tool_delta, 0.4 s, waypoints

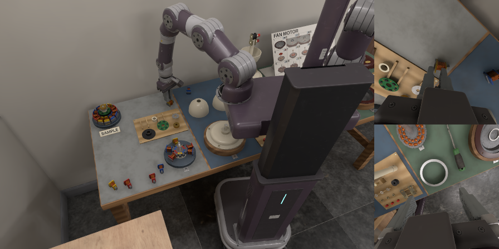R 661 720 954, 0 100 0, 100 0 8, 94. L -128 908 1044, 0 100 0, 70 0 72, 15. Base. Camera 967, -2 73 68, 100 3 0

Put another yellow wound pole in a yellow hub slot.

R500500500 L501498521500500502500 B500500500
